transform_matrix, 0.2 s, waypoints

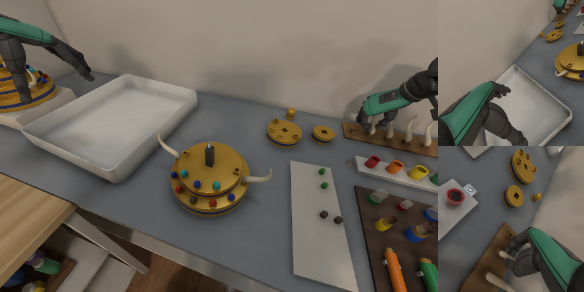R 626 -530 41, 14 -46 -88, 48 81 -35, 6, tips 15 36 124, 24 57 126, 7 56 125, -10 40 58, -21 40 52. L 563 303 223, 0 0 -100, -79 61 0, 96, tips 15 12 123, 21 -106 124, 4 -106 125, -13 -107 122, -28 -104 102. Base. Head -3 31. Camera 201 -5 404, 70 -4 -72, -5 -100 1
right matrix: -0.867 0.478 0.140 0.626 0.370 0.807 -0.460 -0.530 -0.333 -0.347 -0.877 0.041; gripper: 0.006; thumb: 0.015 0.036 0.124; index: 0.024 0.057 0.126; middle: 0.007 0.056 0.125; ring: -0.010 0.040 0.058; little: -0.021 0.040 0.052
left matrix: -0.610 -0.793 -0.002 0.563 -0.793 0.610 -0.002 0.303 0.003 0.000 -1.000 0.223; gripper: 0.096; thumb: 0.015 0.012 0.123; index: 0.021 -0.106 0.124; middle: 0.004 -0.106 0.125; ring: -0.013 -0.107 0.122; little: -0.028 -0.104 0.102
base: 0.000 0.000 0.000
head: -0.052 0.540

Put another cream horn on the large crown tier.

right matrix: -0.864 0.485 0.136 0.624 0.378 0.803 -0.462 -0.525 -0.333 -0.348 -0.877 0.066; gripper: 0.000; thumb: 0.017 0.055 0.116; index: 0.022 0.047 0.122; middle: 0.005 0.048 0.120; ring: -0.010 0.040 0.057; little: -0.021 0.041 0.051
left matrix: -0.610 -0.793 -0.001 0.563 -0.793 0.610 -0.002 0.303 0.003 0.000 -1.000 0.223
